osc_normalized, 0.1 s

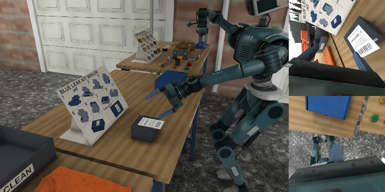R 310 -259 320, 1 -1 -100, 0 -100 1, 0. L 671 420 179, 86 6 -51, -51 -4 -86, 110. Base. Camera 734 1353 666, -2 -91 -42, -100 2 -1

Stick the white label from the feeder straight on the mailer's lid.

[0.000, 0.000, 0.000, 0.000, 0.000, 0.000, 1.00, 0.000, 0.000, 0.000, 0.000, 0.000, 0.000, -1.00, -0.013, 0.008, 0.031]
